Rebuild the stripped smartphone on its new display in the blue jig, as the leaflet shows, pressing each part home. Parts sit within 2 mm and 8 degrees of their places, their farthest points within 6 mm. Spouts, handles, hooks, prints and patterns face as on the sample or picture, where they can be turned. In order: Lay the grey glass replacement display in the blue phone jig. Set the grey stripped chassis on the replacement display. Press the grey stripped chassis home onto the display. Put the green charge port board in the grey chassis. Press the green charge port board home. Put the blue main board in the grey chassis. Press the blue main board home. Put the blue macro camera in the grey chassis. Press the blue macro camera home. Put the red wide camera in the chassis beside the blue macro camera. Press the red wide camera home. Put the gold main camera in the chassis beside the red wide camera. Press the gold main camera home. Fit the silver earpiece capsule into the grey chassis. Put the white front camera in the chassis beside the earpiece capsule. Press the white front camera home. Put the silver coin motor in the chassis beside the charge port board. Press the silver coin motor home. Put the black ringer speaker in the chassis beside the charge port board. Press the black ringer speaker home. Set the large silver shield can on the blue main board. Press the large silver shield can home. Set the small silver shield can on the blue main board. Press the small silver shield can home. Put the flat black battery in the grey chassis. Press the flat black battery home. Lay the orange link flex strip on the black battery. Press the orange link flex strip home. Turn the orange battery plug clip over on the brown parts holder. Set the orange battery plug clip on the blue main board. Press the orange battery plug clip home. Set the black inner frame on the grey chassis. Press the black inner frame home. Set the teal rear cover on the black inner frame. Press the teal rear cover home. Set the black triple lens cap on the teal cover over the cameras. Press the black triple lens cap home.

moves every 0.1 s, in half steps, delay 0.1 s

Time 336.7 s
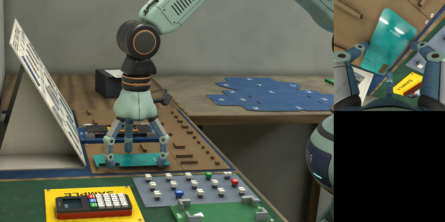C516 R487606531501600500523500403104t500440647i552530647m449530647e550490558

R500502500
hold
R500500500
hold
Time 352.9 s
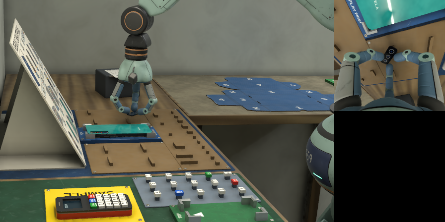C516 R482603608501600501418500557023t500479633i516510632m484510632e548486594

R451500405500560500500
R452502407498560501500
R458502416499554503500
R462500427499546503500
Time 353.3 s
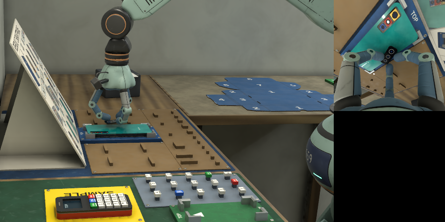C516 R471604588501600501451500587023t500479633i516510632m484510632e543493585

R473500446498534501500
R485500469498522501500
R493500485
hold
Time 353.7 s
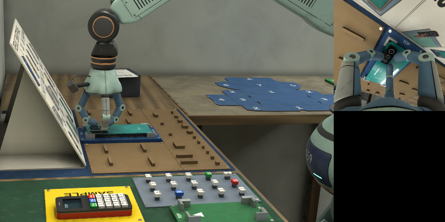C516 R465604575501600501477500597023t500479633i516510632m484510632e540498579

hold
hold
hold
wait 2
R501504502500502500500
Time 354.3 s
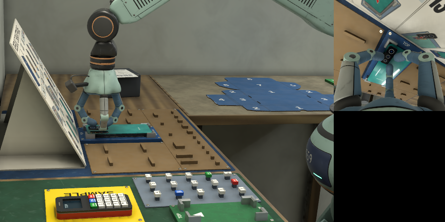C516 R465604575500600500477500597023t500479633i516510632m484510632e540498579

R504506502
R505508504499502498500
R502508503
R501506502500502500500
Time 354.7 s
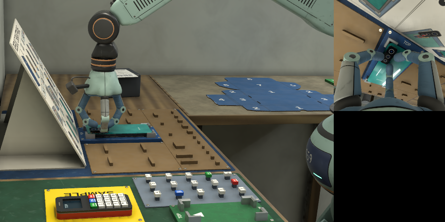C516 R465605576501600500478500598023t500479633i516510632m484510632e540498579

R500504500
hold
R500502500
hold
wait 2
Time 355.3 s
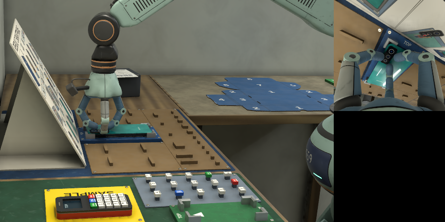C516 R465606576501600500479500598023t500479633i516510632m484510632e539498579

Rt500501499i500499500m500499500
Rt500501500i499500500m501500500
Rt500498500i502501500m498501500
Rt500495500i504502500m496502500
Rm495503500
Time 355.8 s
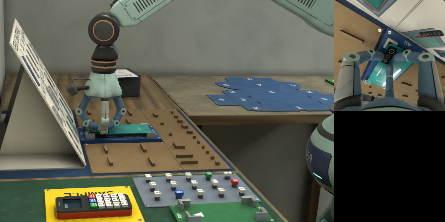C516 R465606576501600500479500598025t500478633i517510632m484510632e539498579

Rt500498500i504502500m496502500
hold
hold
Rm499500500
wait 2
R500484500t500492502i510505506m490506506
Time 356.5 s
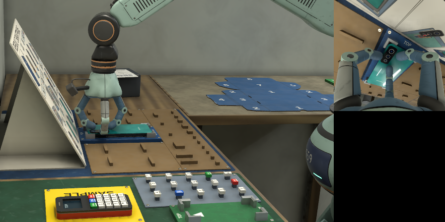C516 R465606576501600500479500598034t500475633i521513632m479512632e539498579

R500468500500498500500t500487509i517510514m482510514
R501468497500494500500t500481513i517509513
R501478494498486501500
R503482491497468502500m497502502
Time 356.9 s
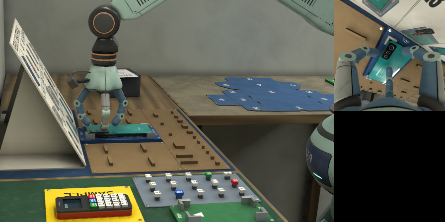C516 R465601575501600500476500597070t500459644i538522645m462522645e541495579

R505482485493448504500
R506488480492430505500
R508498478491420504500
R508500476489414502500
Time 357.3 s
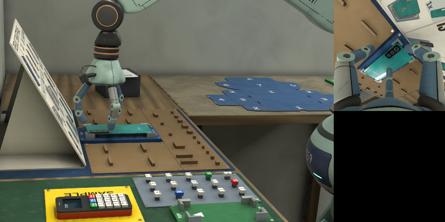C516 R466598572499600495444503582075t500454647i540523646m461523646e543493579

R508500476488412500500
R506500477487418499500
R506500480489428498500
R505502485492448498500
